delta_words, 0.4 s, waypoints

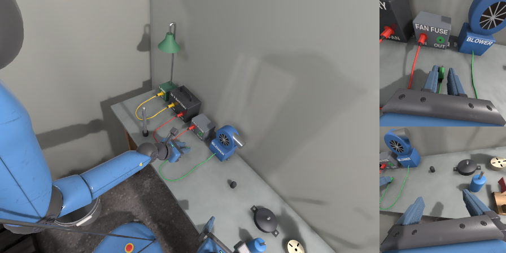R 194 624 94, 45 64 63, 78 6 -62, 94. L 75 700 439, 65 57 51, 61 0 -79, 26. Camera 1554, 11 77 62, 99 -14 0

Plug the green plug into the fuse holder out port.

R right 0 L right 5 down 15 away 4 tipaway 0
